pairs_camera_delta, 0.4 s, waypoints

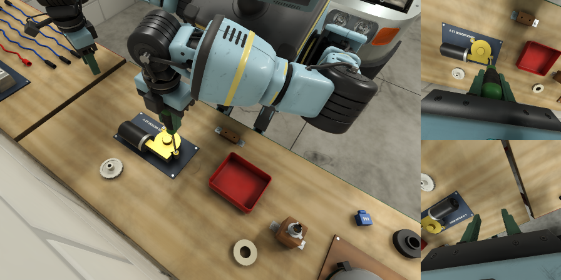R -344 -218 678, -4 53 85, -64 -67 39, 46. L -94 -46 546, -4 53 85, 85 47 -25, 29. Base. Camera 1494, 3 -53 -85

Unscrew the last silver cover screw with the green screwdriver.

R: position x=+0 y=+0 z=+0 | L: position x=+0 y=-1 z=+0 rotation rx=-2.0 ry=+29.5 rz=+46.9 grip=-29 | base forward=+0 left=+0 turn_left=+0.0
